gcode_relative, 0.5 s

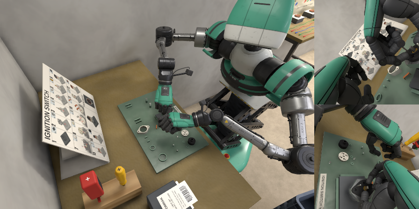R 529 -26 73, -1 -2 -100, 55 83 -2, 8, tips 18 30 107, 18 64 108, 7 44 74, -10 40 66, -22 40 59. L 605 67 88, 60 -14 -79, -63 53 -57, 2, tips 18 -34 106, 18 -60 108, 6 -44 75, -10 -40 66, -22 -39 59. Base. Camera 851 440 745, -34 -58 -74, -87 50 0

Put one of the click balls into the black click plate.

T1 G91 G1 X13.0 Y-17.3 Z29.4 A1.8 B-2.8 C-1.9 S3.1
T1 M100 (thumb) 0.1 1.7 -0.6
T1 M100 (index) 0.1 -3.0 -0.5
T1 M100 (middle) -1.0 0.0 0.7
T1 M100 (ring) 0.0 0.0 -1.0
T1 M100 (little) 1.1 -1.1 0.8
T2 G91 G1 X-5.4 Y12.9 Z-13.9 A2.2 B9.7 C-1.1 S2.4
